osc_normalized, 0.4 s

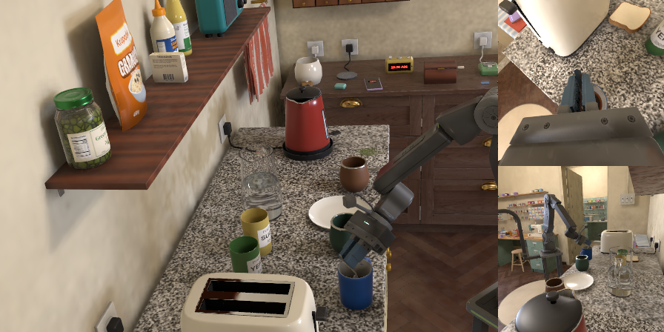R 279 265 131, 0 84 -54, 100 0 0, 8. Camera -571 958 972, 77 -43 -47, -54 -84 -12

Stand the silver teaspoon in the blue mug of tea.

[-0.003, -0.021, -0.103, 0.000, 0.000, 0.000, 1.00]
